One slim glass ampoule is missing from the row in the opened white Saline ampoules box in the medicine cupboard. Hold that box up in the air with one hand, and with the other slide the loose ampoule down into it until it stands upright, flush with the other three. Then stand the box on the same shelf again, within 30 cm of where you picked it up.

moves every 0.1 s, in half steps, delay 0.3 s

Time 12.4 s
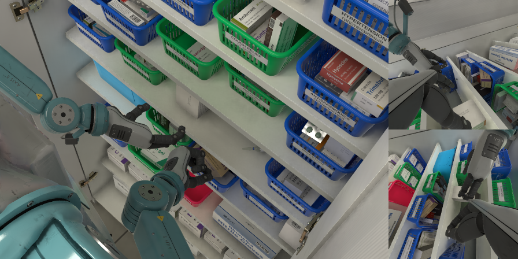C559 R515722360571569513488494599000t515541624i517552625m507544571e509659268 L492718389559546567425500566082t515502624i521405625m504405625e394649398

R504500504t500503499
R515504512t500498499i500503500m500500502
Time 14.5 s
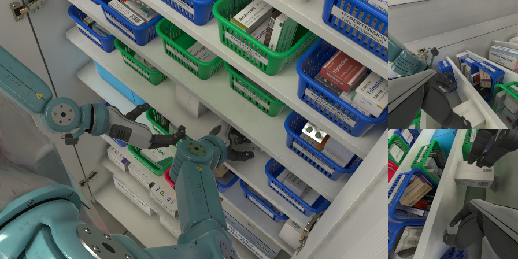C559 R538729380575566505493500600011t515529624i515565626m507544574e508656292 L492719390559546567425500566082t515502624i521405625m504405625e394649398

hold
hold
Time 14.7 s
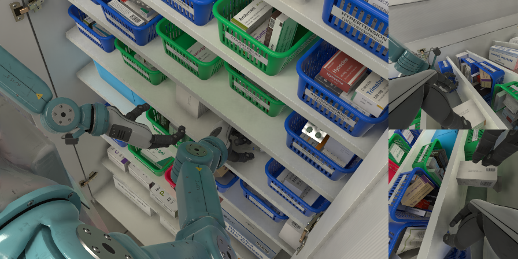C559 R538730380575566505493500600011t515529624i515565626m507544574e507656294 L492719389559546567425500566082t515502624i521405625m504405625e394649398

Rt500503500i500497500
Rt500505500i500495500
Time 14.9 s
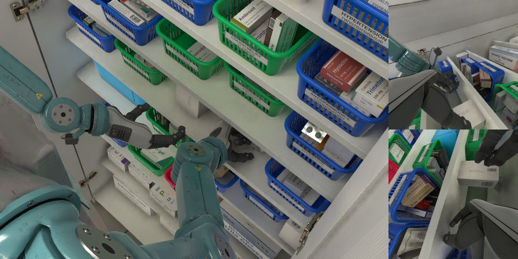C559 R538731380575566505493500600011t515529624i515565626m507544574e507655294 L492719390559546567425500566082t515502624i521405625m504405625e394649398

Ri501494500
Rt500504500i501494500
Rt500503500i501494500
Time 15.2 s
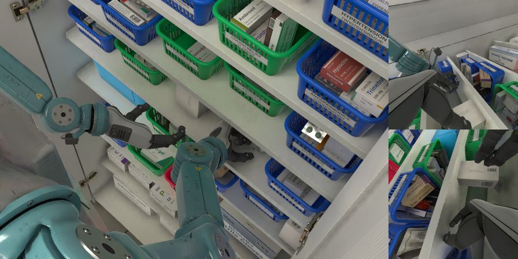C559 R538731380575566505493500600009t515530624i515564626m507544574e507655294 L492719389559546567425500566082t515502624i521405625m504405625e394649398

Rt500503500i501493499
Rt500504500i501493499
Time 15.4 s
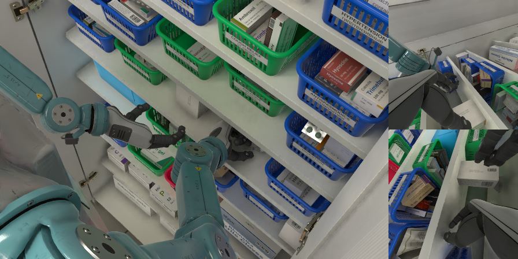C559 R538731380575566505493500600004t515533624i516560626m507544574e507655294 L492719390559546567425500566082t515502624i521405625m504405625e394649398

Rt500504500
Rt500503499
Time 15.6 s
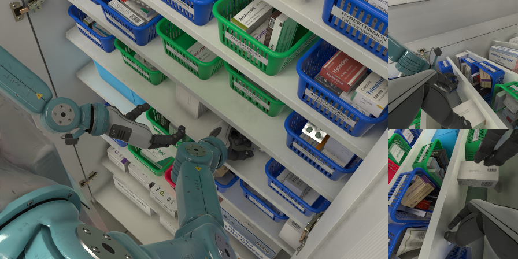C559 R538731380575566506493500600001t515535624i516557626m507544574e507655294 L492719390559546567425500566082t515502624i521405625m504405625e394649398

Rt501504498i501495498m500500497
Rt501506498i501494498
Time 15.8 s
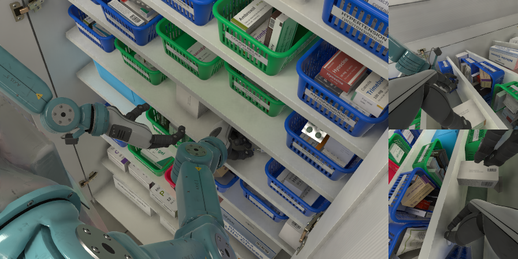C559 R538731380575566506493500600000t515536625i516555626m507544574e507655294 L492719390559546567425500566082t515502624i521405625m504405625e394649398

Ri501493498m500500497
Rt500506499m500500497
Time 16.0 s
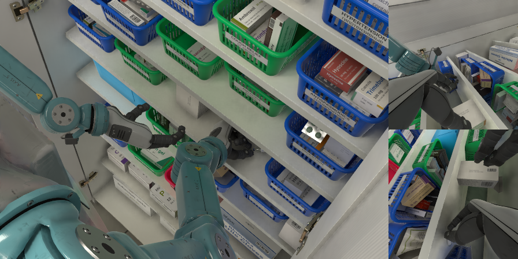C559 R538731380575566506493500600000t515536625i516555626m507544574e507655294 L492719390559546567425500566082t515502624i521405625m504405625e394649398

hold
Rt500505499i501495499m500500497
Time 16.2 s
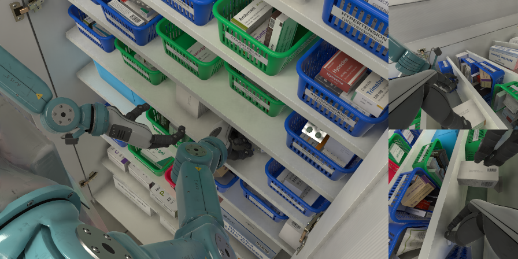C559 R538731380575566506493500600000t515536624i516554626m507544571e507655294 L492719390559546567425500566082t515502624i521405625m504405625e394649398

Ri501495498
R500500500m500500499
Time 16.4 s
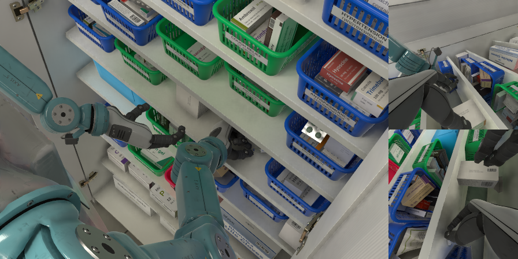C559 R538731380575566506493500600000t515536624i516554626m507544570e507655294 L492719390559546567425500566082t515502624i521405625m504405625e394649398

R500496500
R500490500
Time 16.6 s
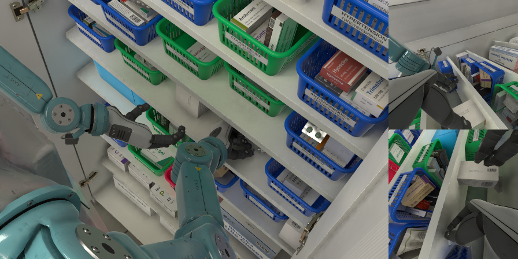C559 R538731380575566505493500600000t515536625i516554626m507544568e507655294 L492718390559546567425500566082t515502624i521405625m504405625e394649398

R502484500
R500484500
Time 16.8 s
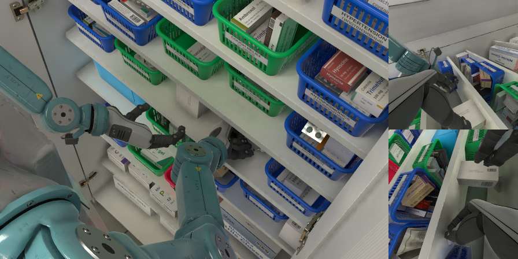C559 R538731380575566505493500600000t515536625i516554626m507544567e507655294 L492719390559546567425500566082t515502624i521405625m504405625e394649398

R500488502500502498500
R500494502e508496503
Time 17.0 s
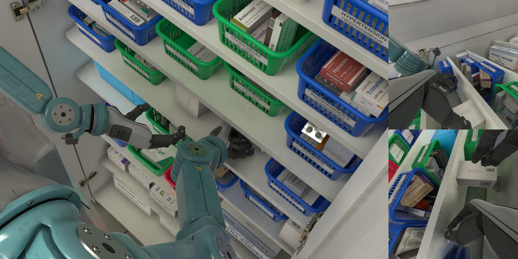C559 R538729380575566505493500600000t515536625i516554626m507544567e507656293 L492719390559546567425500566082t515502624i521405625m504405625e394649398

Re508496503
hold
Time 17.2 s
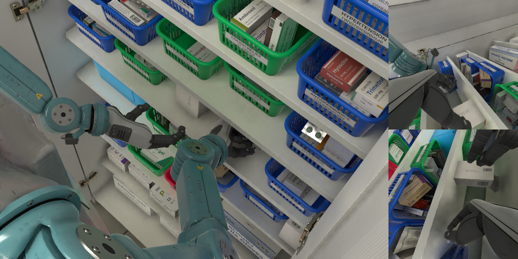C559 R538728380575566505493500600000t515536625i516554626m507544567e508655292 L492718389559546567425500566082t515502624i521405625m504405625e394649398

hold
R493498491
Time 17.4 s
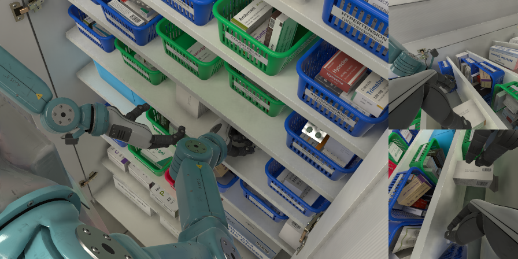C559 R539727380576565505494500600000t515536625i516554626m507544567e509655293 L492719389559546567425500566082t515502624i521405625m504405625e394649398

R484494482
R470490467
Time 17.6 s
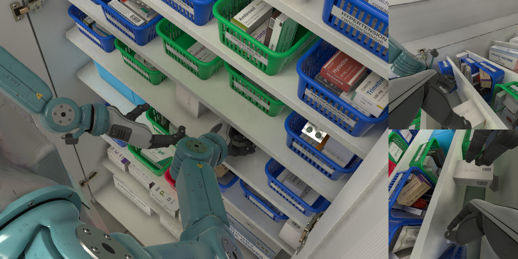C559 R539727380576565505494500600000t515536625i516554626m507544567e509655293 L492719390559546567425500566082t515502624i521405625m504405625e394649398

R457486456500498500500
R446484443
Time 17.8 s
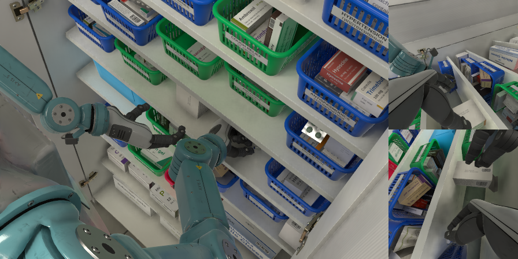C559 R538727379576565505494500600000t515536625i516554626m507544567e510655292 L492719390559546567425500566082t515502624i521405625m504405625e394649398

R441482438500500502500
R441484438t502506498
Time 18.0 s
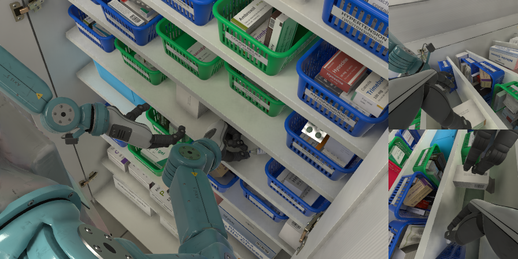C559 R534726375575565505493500600000t515536625i516554626m507544567e510656288 L492719390559546567425500566082t515502624i521405625m504405625e394649398

R448486443502504504500
R461490458507508511500t502507498i501494498
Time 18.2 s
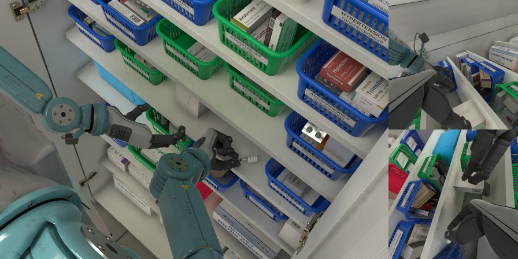C559 R528724369575566505493500600000t515536625i516554626m507544567e510658281 L492719390559546567425500566082t515502624i521405625m504405625e394649398

R477496474510514521500i501493498m500500499
R493504495515520531500t501506498i501494498e499498488
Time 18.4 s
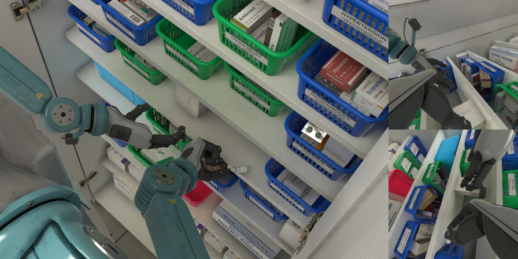C559 R522722362574567505493500600000t515537624i516554626m507544567e509659274 L492718390559546567425500566082t515502624i521405625m504405625e394649398

R507510507520526536500t501504499i501495499
R513512513522528538500m500500501
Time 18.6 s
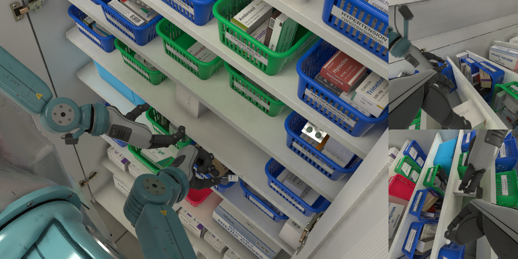C559 R518721358571570505497496600000t516537624i516554626m507544567e508659269 L492718389559546567425500566082t515502624i521405625m504405625e394649398

R514514515522528540500
R516514514522528542500
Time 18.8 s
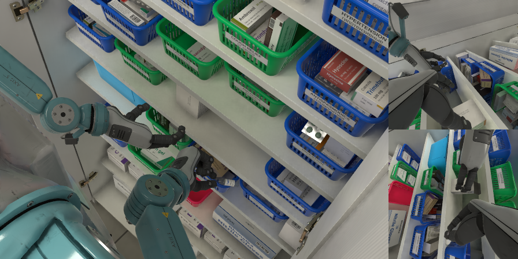C559 R518722358562578504506491599000t516537624i516554626m507544567e508659267 L492718390559546567425500566082t515502624i521405625m504405625e394649398

R515512512522528542500
R515514512522528540500
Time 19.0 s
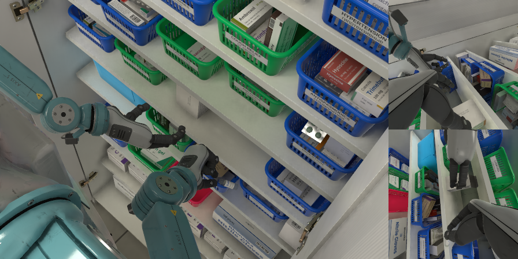C559 R519724359551586504518484597000t516536624i517554626m507544567e507659267 L492719390559546567425500566082t515502624i521405625m504405625e394649398

R515514512522528540500
R513514513522528540500
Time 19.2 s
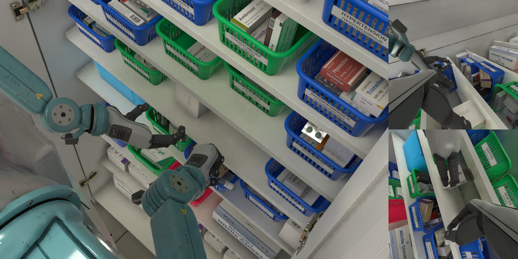C559 R520726361537593507531481593000t516536625i517554626m507544568e507660267 L492719389559546567425500566082t515502624i521405625m504405625e394649398

R513514511522530540500e498502504
R513512507522530540500e498502500
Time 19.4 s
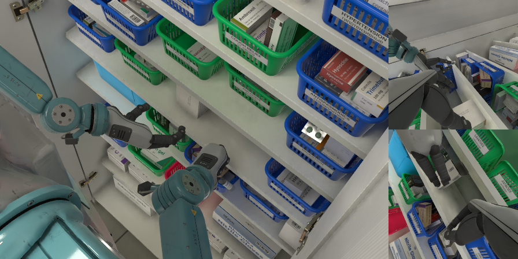C559 R521727362524596511543479588000t516536625i517554626m507544568e506660267 L492719390559546567425500566082t515502624i521405625m504405625e394649398

R513506505522528538500
R506502499522526534500
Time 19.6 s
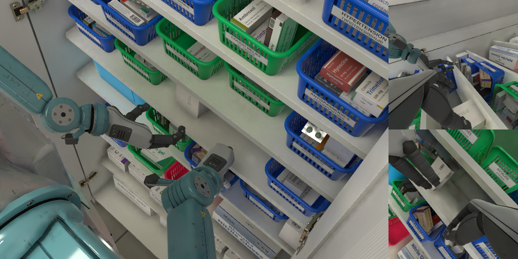C559 R522729364511598517555480581000t516536625i517554626m507544568e505660267 L492719390559546567425500566082t515502624i521405625m504405625e394649398

R502498498519524530500
R500498496514518523500
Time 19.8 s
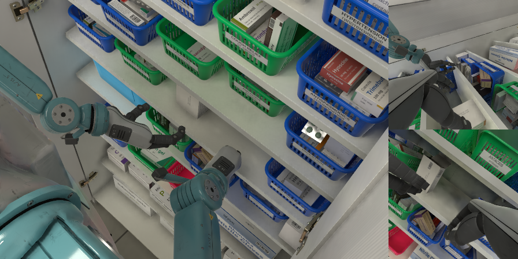C559 R522730365499597524567483573000t516536625i517554626m507544568e505660268 L492719389559546567425500566082t515502624i521405625m504405625e394649398

R502496498509510513500
R500498498505504506500
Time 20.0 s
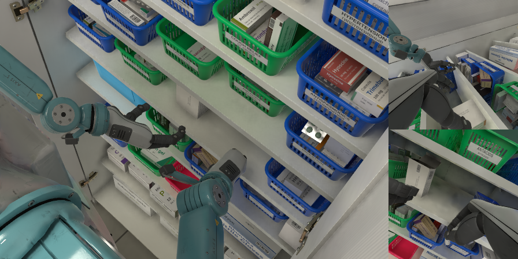C559 R523730365490594532575486565000t516536625i517554626m507544568e504661267 L492719390559546567425500566082t515502624i521405625m504405625e394649398

R500500500
hold
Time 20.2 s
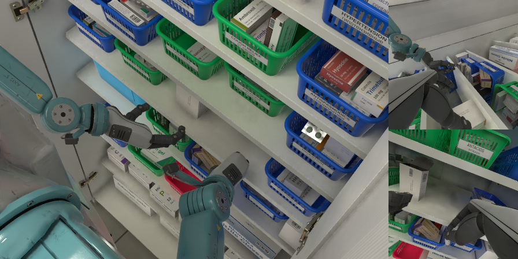C559 R522730365485592537580489559000t516536625i517554626m507544568e503661265 L492718390559546567425500566082t515502624i521405625m504405625e394649398

hold
L507502507
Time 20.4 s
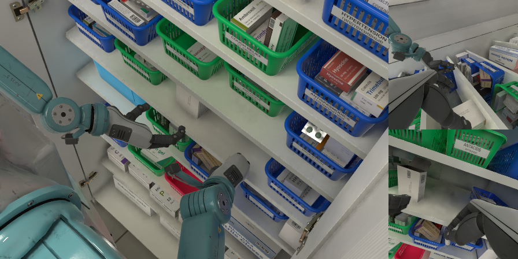C559 R522729365483591539580490559000t516536625i517554626m507544568e502661265 L492719390559546567425500566082t515502624i521405625m504405625e394649398

L514504517
L527506531502502498500
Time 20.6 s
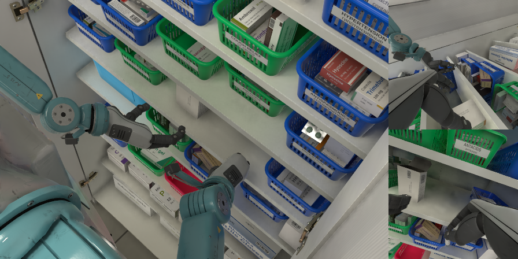C559 R522729365484591539580490559000t516536625i517554626m507544568e502661265 L492719390559546567425500566082t515502624i521405625m504405625e394649398

L535510543502504498500
L537510544502504498500
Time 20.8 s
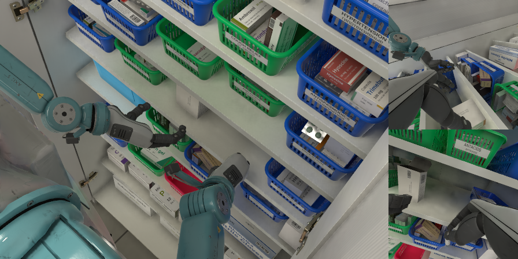C559 R522729365484591538580490559000t516536625i517554626m507544568e502661265 L492719391559546567425500566082t515502624i521405625m504405625e395649398

L537508542
L532506537
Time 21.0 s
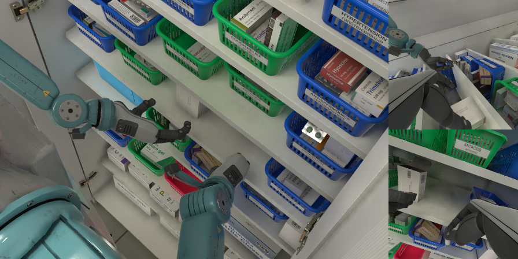C559 R522729365484591538580490559000t516536625i517554626m507544568e502661265 L496719394560545567426500567082t515502624i521405625m504405625e397649398

L529504531
L527502527
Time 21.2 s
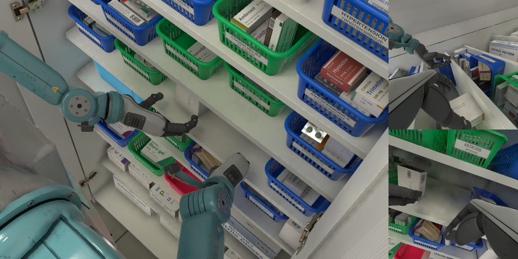C559 R522729365484591538580490559000t516536625i517554626m507544568e502661265 L499721399561544566426500568082t515502624i521405625m504405625e400649397

L523502526
L518502520
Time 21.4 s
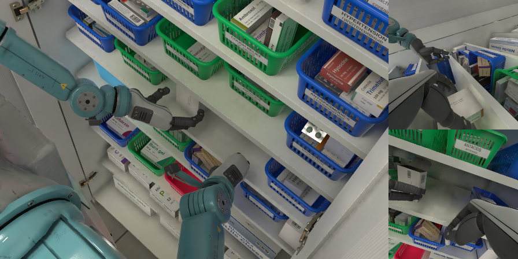C559 R522729365484591538580490559000t516536625i517554626m507544568e502661265 L503721403561544566426500568082t515502624i521405625m504405625e404648397

L511502513
L507500505
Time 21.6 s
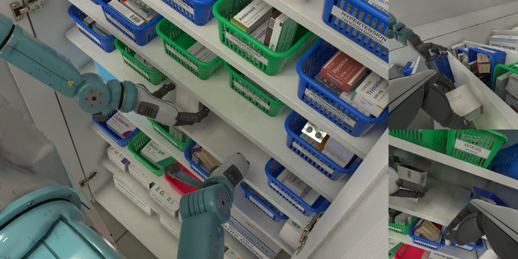C559 R522729365484591538580490559000t516536625i517554626m507544568e502661265 L506721406561544566426500568082t515502624i521405625m504405625e407648397

hold
hold
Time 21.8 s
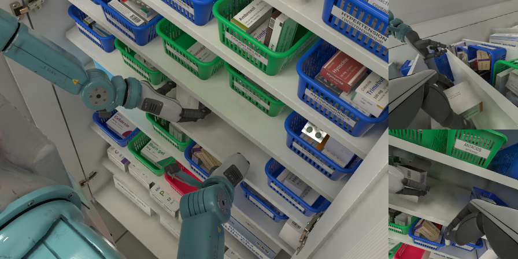C559 R522729365484591538580490559000t516536625i517554626m507544568e502661265 L507722408561544566426500568082t515502624i521405625m504405625e410647397

Lt500497500i500504500m500503500
Lt500495500i500506500m500505500
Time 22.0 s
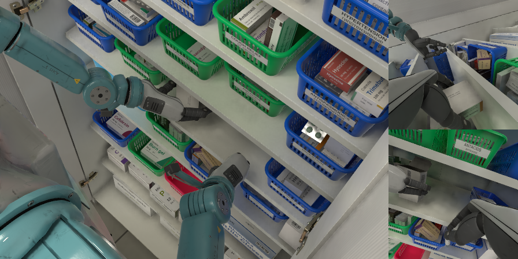C559 R522729365484591538580490559000t516536625i517554626m507544568e502661265 L508721408561544566426500568082t515502624i521405625m504405625e411647396

Lt500495500i500506500m500505500
Lt500495500i500506500m500505500
Lt500495500i500506500m500505500
Lt500495500i500506500m500505500
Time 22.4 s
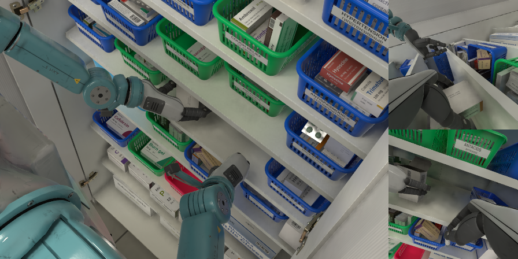C559 R522729365484591538580490559000t516536625i517554626m507544568e502661265 L508721408561544566426500568076t515499624i521408625m504408625e411647396

Lt500495500i500506500m500505500
Lt500501500i501500500m500505500
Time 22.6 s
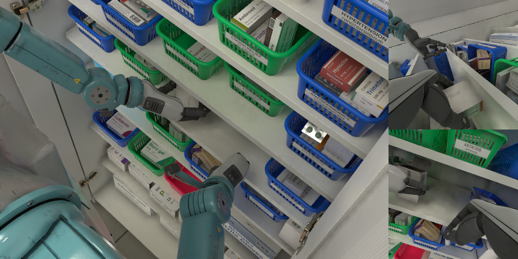C559 R522729365484591538580490559000t516536625i517554626m507544568e502661265 L508721408561544566426500568070t515496624i521412625m504411625e411647396

Lt500497500i500502500m500501500
Lt500492500i500504500
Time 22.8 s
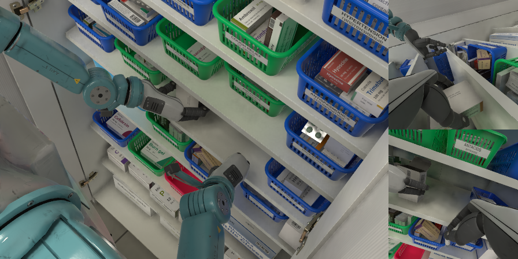C559 R522729365484591538580490559000t516536625i517554626m507544568e502661265 L508722408561544566426500568065t515494624i521415625m504414625e411647396

hold
Lm500502499
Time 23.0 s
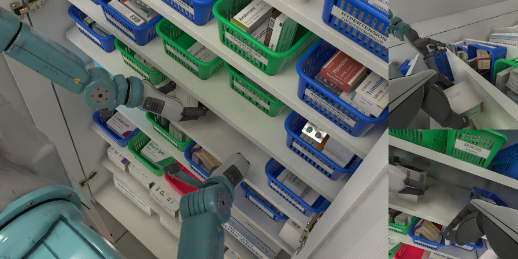C559 R522729365484591538580490559000t516536625i517554626m507544568e502661265 L508722408561544566426500568065t515495624i521416625m504416626e411647396

Lt501493500i500505500
L500498498
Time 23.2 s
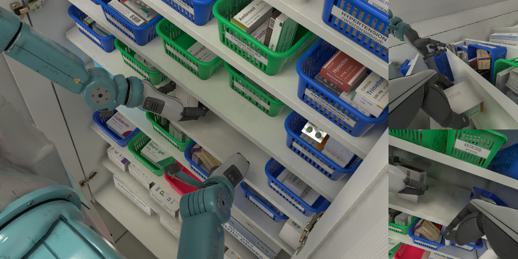C559 R522729365484591538580490559000t516536625i517554626m507544568e502661265 L508722408561544566426500568064t515494624i521416625m504415626e411647396

L495498494m500502500
L482496482
L469496469
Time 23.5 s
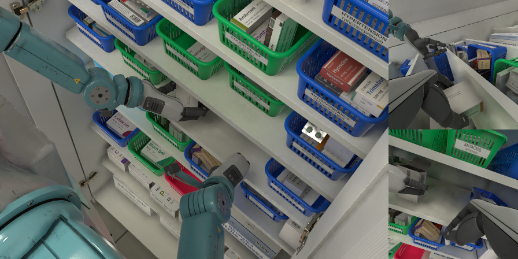C559 R522729365484591538580490559000t516536625i517554626m507544568e502661265 L508722408561544566426500568063t515494624i521416625m504415625e411647397

L455498452e454508505
L448498443
